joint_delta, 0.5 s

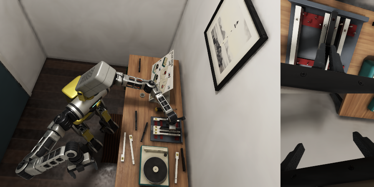R joints 111 77 -70 126 -86 111 -101, 357 -343 315, 40 -15 -91, 53 85 9, 110. L joints 79 34 -74 63 -115 87 61, 613 291 92, 22 14 -97, 56 -83 0, 10. Torso joints 387. Base. Camera 581 -343 1404, -23 47 -85, 80 59 11

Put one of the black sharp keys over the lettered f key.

L491500498499497488497490 B500500500
